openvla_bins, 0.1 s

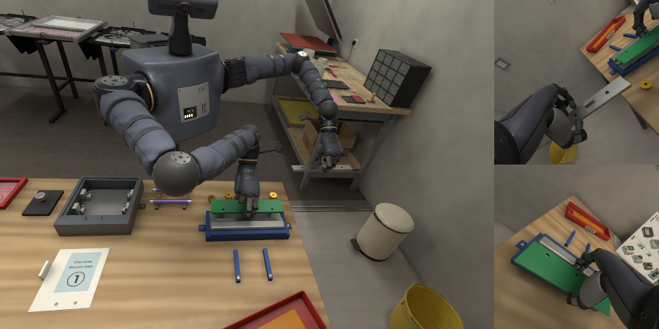R 3 131 807, -15 78 61, 12 63 -77, 49, tips 15 15 124, 24 78 125, 6 78 125, -10 42 56, -22 42 51. L 279 18 929, -11 87 49, -14 -50 85, 13, tips 18 -27 107, 17 -66 107, 7 -45 63, -10 -43 56, -22 -42 51. Base. Camera 670, 13 -78 -61

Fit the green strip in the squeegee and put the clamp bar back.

128 128 130 128 128 128 90 128 128 128 128 128 128 128 128 128 128 128 128 128 128 128 128 128 128 128 128 128 0 128 128 128 128 128 128 128 128 128 128 128 128 128 128 128 128 128 128
